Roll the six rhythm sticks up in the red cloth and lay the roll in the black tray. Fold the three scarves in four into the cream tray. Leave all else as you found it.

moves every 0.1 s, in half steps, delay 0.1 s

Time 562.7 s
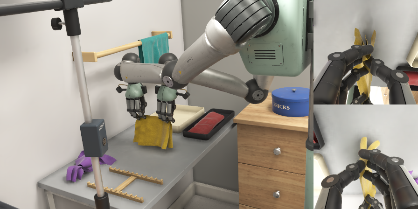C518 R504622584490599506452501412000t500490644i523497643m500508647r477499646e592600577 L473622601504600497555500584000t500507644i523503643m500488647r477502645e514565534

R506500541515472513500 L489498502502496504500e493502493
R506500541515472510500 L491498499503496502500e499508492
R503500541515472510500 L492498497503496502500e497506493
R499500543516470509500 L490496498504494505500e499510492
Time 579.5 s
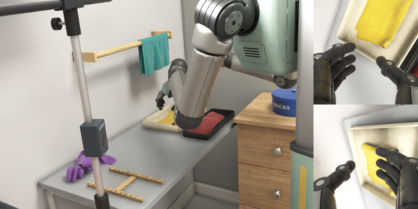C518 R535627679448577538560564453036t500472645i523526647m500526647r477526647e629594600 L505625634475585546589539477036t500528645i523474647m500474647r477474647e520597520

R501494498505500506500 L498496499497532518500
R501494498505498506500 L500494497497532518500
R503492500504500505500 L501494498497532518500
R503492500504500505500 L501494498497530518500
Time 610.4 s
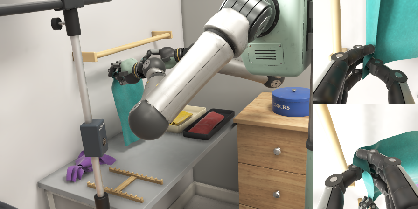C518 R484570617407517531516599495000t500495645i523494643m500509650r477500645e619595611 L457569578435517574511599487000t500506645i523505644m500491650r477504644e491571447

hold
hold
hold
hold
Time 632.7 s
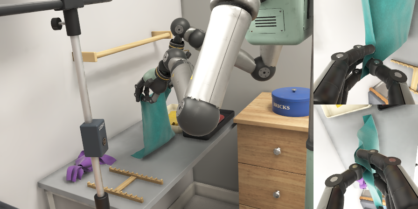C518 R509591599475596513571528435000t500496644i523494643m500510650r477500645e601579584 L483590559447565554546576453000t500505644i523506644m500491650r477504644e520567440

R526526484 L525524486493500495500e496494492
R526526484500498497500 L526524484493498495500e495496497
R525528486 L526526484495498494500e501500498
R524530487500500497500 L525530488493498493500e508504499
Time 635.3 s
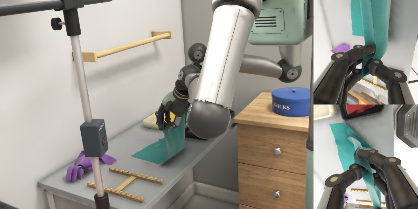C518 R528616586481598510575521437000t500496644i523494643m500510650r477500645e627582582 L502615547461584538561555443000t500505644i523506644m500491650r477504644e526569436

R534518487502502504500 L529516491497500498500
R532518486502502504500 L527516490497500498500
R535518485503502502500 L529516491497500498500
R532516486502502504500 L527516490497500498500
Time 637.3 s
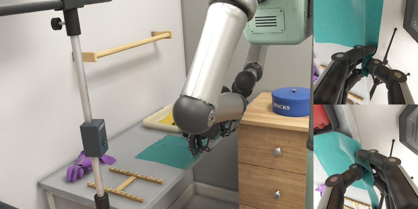C518 R558637571467591524568541439000t500496644i523494643m500510650r477499644e612555634 L528636534467590530566544439000t500504644i523506644m500490650r477504644e518567441

hold
hold
hold
R494494501500500497500 L498494503500500497500
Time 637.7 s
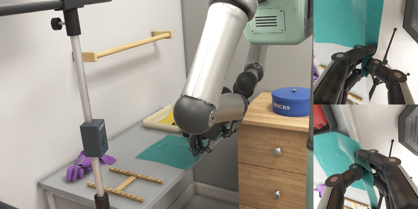C518 R558637570467591523568540439000t500496644i523494643m500510650r477499644e613556633 L528636534467590530566544439000t500504644i523506644m500490650r477504644e518567441

R490488508498500496500 L494488508498498496500
R488484514496498495500 L491484513496498495500
R482480519496498495500 L488480516496500495500
R482480522496498495500 L487480515496500495500
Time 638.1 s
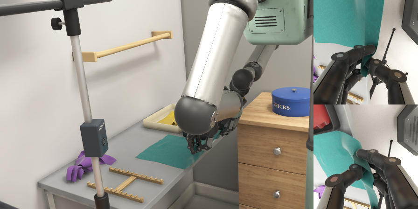C518 R556635572470593521570537439000t500496644i523494643m500510650r477499644e625560629 L526635536470591528568541439000t500504644i523506644m500490650r477504644e519567440

R477478525495498494500 L485478518495498494500
R477478525496498492500 L485478518495498494500
R479478527496498492500 L482478519493500495500
R475478529496498492500 L481480521493500495500
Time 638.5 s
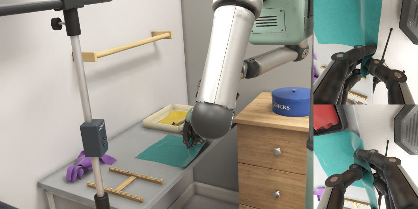C518 R551630577476596517574529439000t500496644i523494643m500510650r477499644e647572603 L523630540474594523570535438000t500504644i523506644m500490650r477504644e531572440

R475480532496498492500e499532408 L478480521495498494500
R475480529497498493500e478526431 L479482519495498494500
R473482528496500492500e468522438 L478484521495498494500
R473486528496500492500e460518450 L475486522495498494500
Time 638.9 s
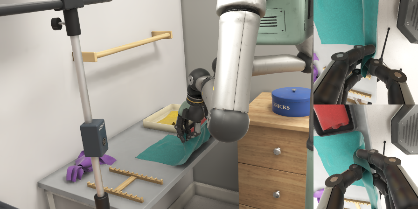C518 R547627582481597513576523439000t500496644i523494643m500510650r477499644e646578587 L518626545478595520572530437000t500504644i523506644m500490650r477504644e538576445

R473486525497498493500e454514461 L475488522495498494500
R473486525497498493500e451514468 L474488523493498495500
R473486525497500493500e450510474 L475488522493498495500
R472490526496500492500e446508479 L472490522493496493500
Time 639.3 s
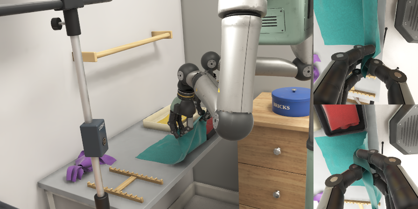C518 R540624588486599509578517439000t500496644i523494643m500510650r477499645e637581577 L513624550482597515574524437000t500504644i523506644m500490650r477504644e542580455

R471492524495498494500e446506486 L472492522493496493500
R471498524495498494500 L475498522495498494500
R471504524497498493500 L472504522495498494500
R471508524497498493500 L473510520495496494500
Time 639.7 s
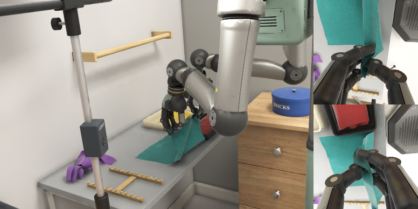C518 R534623593492600505579510440000t500496644i523494643m500510650r477500645e625583573 L507622555487599510576516438000t500504644i523506644m500490651r477504644e542581466

R472512522496498495500 L472512519495496494500
R473514520498498496500 L472514519495498494500
R472512519498498496500 L472514519495498494500
R472514522496498495500e451494497 L473514518495496494500
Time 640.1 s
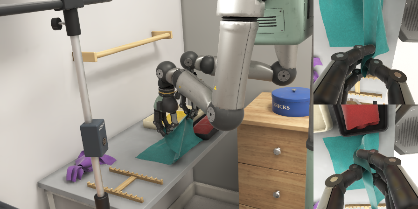C518 R527626598496600503580505441000t500496644i523494643m500510650r477500645e615582574 L500625560492600506579510439000t500504644i523506644m500490651r477504644e542582477

R472516519496498495500 L473516518495496494500
R473518518496498495500 L473520518495496494500
R475520519496498495500 L474522516495496494500
R476522517496498495500 L477522515495496494500
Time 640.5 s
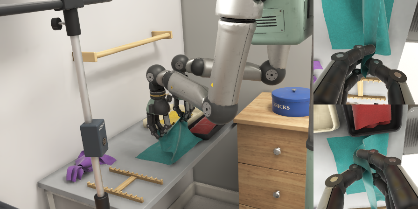C518 R521630603501600500581500442000t500496644i523494643m500510650r477500645e605581574 L494629564498600501581503441000t500504643i523506644m500490651r477504644e540580487

R477524515496498495500 L477524515496498492500
R478524514496498495500 L475524514496498492500
R480524515496498495500 L478524514495496494500
R477526515496498495500 L478526514495496494500
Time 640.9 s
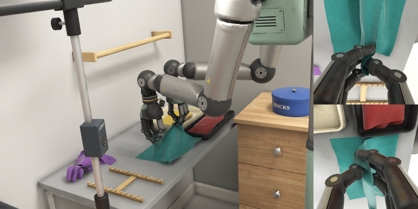C518 R515636607505600497582494443000t500496644i523494643m500510650r477500645e597579577 L489635567504600497582495443000t500504643i523506644m500490651r477504644e538578496

R478526514496498495500 L478528514495498494500
R479526512496498495500 L478528514496498492500
R481528513495498494500e450476529 L479528512496498492500
R482530512496498492500 L480530511496498492500
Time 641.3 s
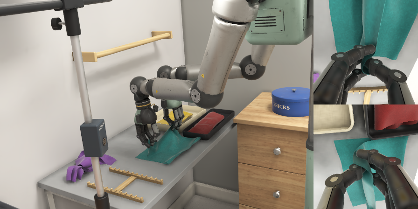C518 R510642610510599494582488444000t500496644i523494643m500510650r477500645e588576581 L484641571510599493583488445000t500504643i523506644m500490651r477504644e534574505

R483532510495500494500 L483532510495500494500
R486528510495500494500 L487528508495500494500
R490520508496500495500 L491522506496500495500
R494512505 L495512504
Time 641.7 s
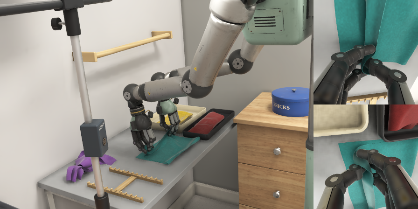C518 R507649613516598490582481446000t500496644i523494643m500510650r477499645e579570587 L480649573516598489582481446000t500504643i523506644m500490651r477504644e528567514

R500504500500500500500 L498504499
R501498498500500500500 L502498497500500500500
hold
hold
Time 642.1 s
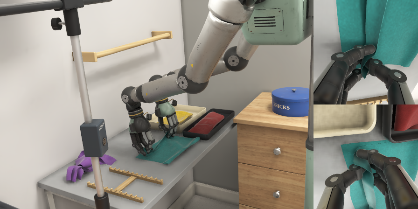C518 R506651614517598489581480446000t500496644i523494643m500510650r477499645e576568589 L479651574517598488582479446000t500504643i523506644m500490651r477504644e526565517

hold
hold
L501498498
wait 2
R501498498
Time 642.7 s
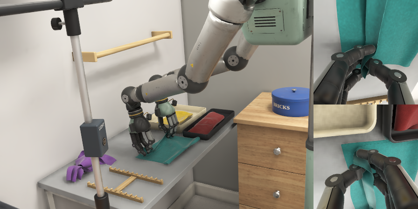C518 R506651614517598489581480446000t500496644i523494643m500510650r477499645e576568589 L479650574517598488582479446000t500504643i523506644m500490651r477504644e526565517

Rt500511494i500501500m500485493r500499499 Lt500491496i500499500m500516493
Rt500502498i500509502m500493495r500506501 Lt500500499i500491502m500508495r500492502
R501498498500500503500t500486501i500523504m500507497r500519503 L501498498502500501500t500514501i500478503m500491498r500481503
Rt500478501i500527503m500514497r500524502 L501498498502500504500t500522501i500475502m500485497r500477502
R501498496502500504500t500476501i500519501m500514498 L502498497502500504500t500524502m500487497
R500496497504500505500t500484500i500514500m500512499r500512500 L504500498502500504500t500516501i500485500m500489498r500485500
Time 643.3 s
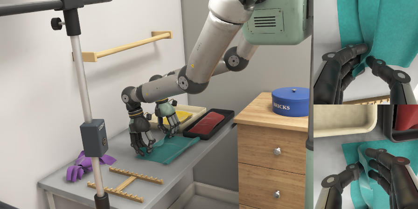C518 R505651614516598489582481446017t500483645i523516647m500518647r477517647e577568589 L479650574516598489582481446018t500517644i523486646m500481648r477486646e527566516

R500498497t500492500m500506500 L503498500502500504500t500508500
R500500497502500504500 L503498500502500504500m500497500
R500498497502500504500 L501498498504500505500
R502498497502500504500
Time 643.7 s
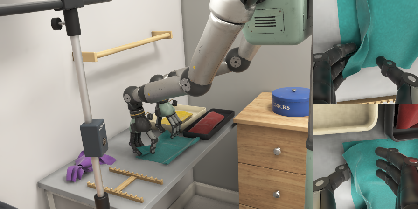C518 R505651613513599491582484445036t500472645i523525647m500526647r477525647e578569588 L479651574513599491583484446036t500528645i523475646m500474646r477475646e528567515

R500498497504500505500 L504500498503500502500
L503498500502500504500
R501498498502500501500
L500498500502500501500
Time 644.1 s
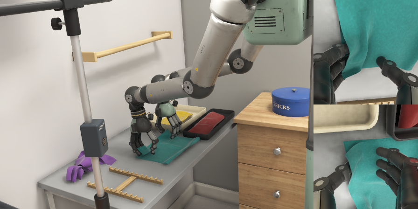C518 R504651613510599493583488445036t500472645i523526647m500526647r477526647e580571588 L479651574510599493583487446036t500528645i523474646m500474647r477474646e530569513

hold
R501498498
hold
hold
R498498499502500504500 L500498500502500504500
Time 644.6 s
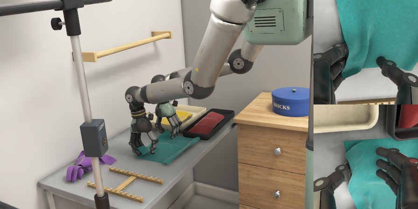C518 R504651613510599493583488445036t500472645i523526647m500526647r477526647e580571588 L479651574510599493583488446036t500528645i523474646m500474647r477474646e530569513

R494498501504500508500 L495498504504500508500
R492500504508500510500 L491496506506500509500
R490500508509500511500 L487496508508500513500
R489500509510500514500 L484496508510500514500
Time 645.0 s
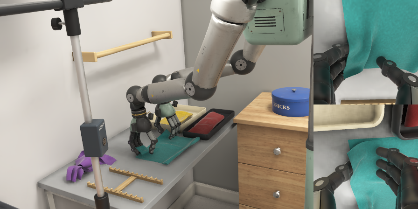C518 R503651614505600497583495445036t500472645i523526647m500526647r477526647e582572588 L477650576505600497583494445036t500528645i523474646m500474647r477474646e531570512

R488498506510500514500 L486496510510500514500
R485498507508500513500 L486496510508500513500
R484498508505500511500 L484496508508500510500
R483498510504500508500 L483496510504500508500
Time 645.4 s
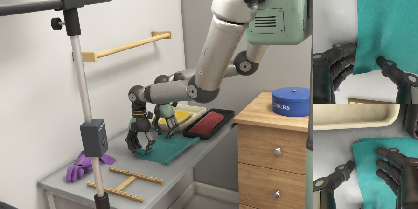C518 R499652616495600504583506445036t500472645i523526647m500526647r477526647e586573589 L473650578495600503583506445036t500528645i523474646m500474647r477474646e533571509

R481498513504500505500 L482498512504500505500
R481496513504500505500 L482498512504500505500
R481496513504500505500 L482496512504500505500
R482496512504500505500 L483494510502500504500
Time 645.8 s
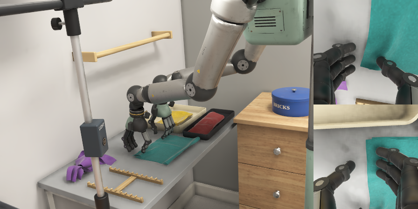C518 R494651619491599506583511445036t500472645i523526647m500526647r477526647e584572591 L469650581491599506583511446036t500528645i523474646m500474647r477474646e531570511

R482494512 L483496510502500504500
R482494512 L482494512
R480492511 L482492512
R484486508 L483488510
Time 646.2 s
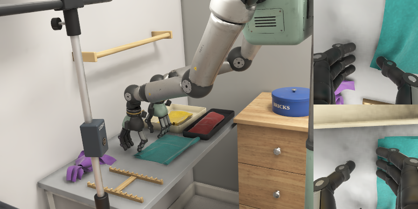C518 R490650622489599508583513445036t500472645i523526647m500526647r477526647e579568594 L464649584489599507583513446036t500528645i523474646m500474647r477474646e527567514

R488482506 L488484506
R492476504502500501500 L495480504
R496472502 L496476502
R499472502 L497476500
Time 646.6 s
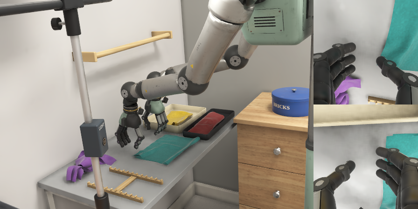C518 R487647624488599508583514445036t500472645i523526647m500526647r477526647e577567594 L462646586489599507583514446036t500528645i523474646m500474647r477474646e526566515

R499476502 L497478500
R497480500 L497482500
R498484499 L500486500
hold
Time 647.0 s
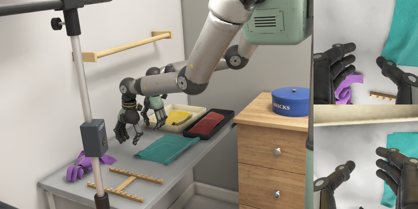C518 R487642624489599508583514445036t500472645i523526647m500526647r477526647e578567594 L461642586489599507583513446036t500528645i523474646m500474647r477474646e526566515

L501496498
hold
hold
Le492498497
Le486500488
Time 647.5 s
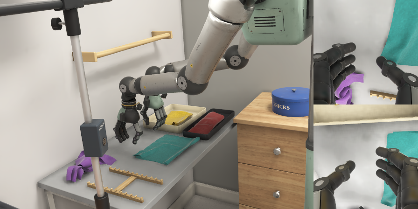C518 R486642624489599508583514445036t500472645i523526647m500526647r477526647e578567594 L461642586489599507583513446036t500528645i523474646m500474647r477474646e525566515

Le482500485
Le477498484
L501496498e475494487
Le473490490
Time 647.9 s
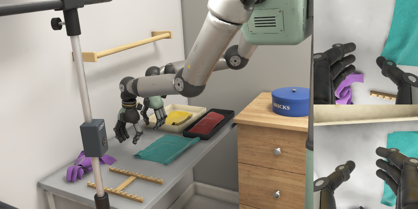C518 R486642624489599508583514445036t500472645i523526647m500526647r477526647e578567594 L461642586488599507583514446036t500528645i523474646m500474647r477474646e522567512

Le470488494
Le469484495
L501498498e467482499
Le464478502
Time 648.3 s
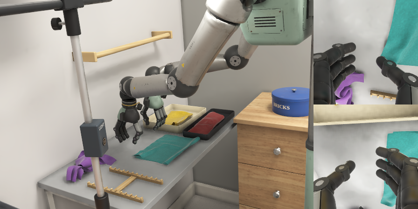C518 R486642624489599508583514445036t500472645i523526647m500526647r477526647e578567594 L461642586488599507583514446036t500528645i523474646m500474647r477474646e515564509

Le463474503
Le461468507
L503498500501500498500e461466510
Le463464511
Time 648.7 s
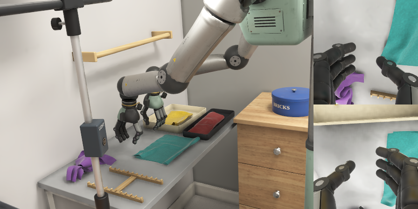C518 R486642624489599508583514445036t500472645i523526647m500526647r477526647e578567594 L461642586488599507583514445036t500528645i523474646m500474647r477474646e509560509

R508496496499504502500t500498500i500502500m500502500r500502500 L503496500501496498500t500502500i500498500m500498500r500498500e472470512
R514494490497510500500 L504494498501490498500e488482511
R525492481497518500500 L510490500501482496500
R534488473497526500500 L513488502501474496500
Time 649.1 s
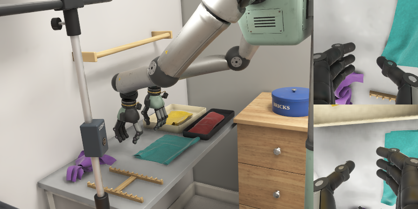C518 R488642623489599508581514442038t500471645i523527647m500527647r477527647e579569593 L461641586488599507585514449039t500529645i523473646m500473647r477473646e504556510

R542490468496530499500 L515488503501470496500
R540488467496532499500 L512488504501468496500
R540490467496532499500 L510488502501468496500
R539490469496532499500 L512488504501468496500
